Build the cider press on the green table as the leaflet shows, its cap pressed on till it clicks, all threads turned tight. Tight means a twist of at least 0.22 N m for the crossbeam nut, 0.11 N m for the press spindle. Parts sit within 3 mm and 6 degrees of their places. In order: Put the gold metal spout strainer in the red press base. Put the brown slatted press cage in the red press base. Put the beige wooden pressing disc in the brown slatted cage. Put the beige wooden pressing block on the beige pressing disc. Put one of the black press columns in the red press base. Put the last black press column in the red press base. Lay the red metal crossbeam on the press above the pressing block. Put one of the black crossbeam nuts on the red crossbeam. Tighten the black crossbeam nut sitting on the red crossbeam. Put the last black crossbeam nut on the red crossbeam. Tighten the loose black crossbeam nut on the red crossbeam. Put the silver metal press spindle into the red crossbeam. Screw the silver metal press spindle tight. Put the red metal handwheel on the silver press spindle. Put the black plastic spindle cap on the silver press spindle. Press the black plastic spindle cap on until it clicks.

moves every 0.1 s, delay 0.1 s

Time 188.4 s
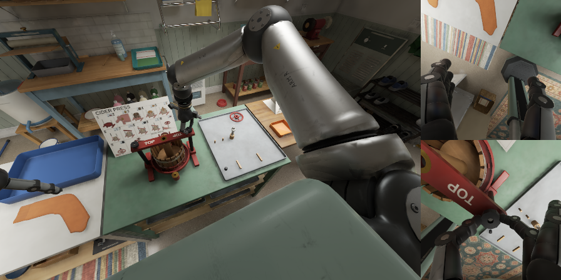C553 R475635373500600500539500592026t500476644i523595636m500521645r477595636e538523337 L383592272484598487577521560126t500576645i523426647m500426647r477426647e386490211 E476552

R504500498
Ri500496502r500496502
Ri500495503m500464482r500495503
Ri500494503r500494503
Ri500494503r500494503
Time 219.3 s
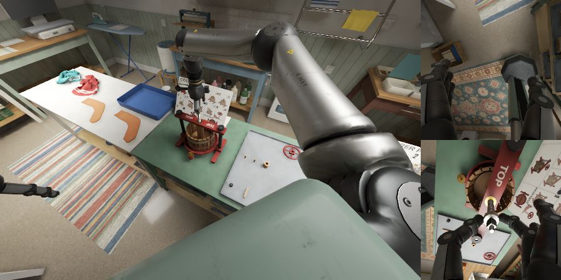C553 R486619392501600502499498600025t500478645i523578645m500521647r477578645e538530338 L378593270484598487577521560126t500576645i523426647m500426647r477426647e377494206 E476552

R500501496500448500500t500497500m500501500
R500501497500443500500t500494500i500508496m500505500r500508496e488495496
R500501497500442499500t500494500i500514493m500506500r500514493
R500500496501443499500t500496500i500514492m500504500r500514492
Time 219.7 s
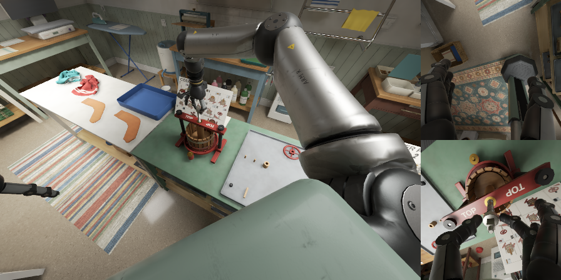C553 R486619392500600501429499570031t500475645i523581643m500524647r477582643e538526337 L378593270484598487577521560126t500576645i523426647m500426647r477426647e377493206 E476552

R500500496500443500500t500499500i500513491m500501500r500513491
R501501497500443500500i500512491r500511491
R501501497500445499500r500509493
R501501496500445499500i500506496e487507500
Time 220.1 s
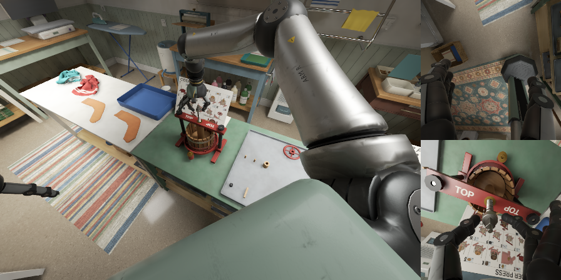C553 R486619392499600501402499480036t500472645i523600632m500526647r477599631e536520334 L378593270484598487577521560126t500576645i523426647m500426647r477426647e377493206 E476552

R500501496500446500500i500503498r500503498e490511502
R501501496500446500500e489511502
R501501496500445499500e488511501
R501501496500444499500e488513502
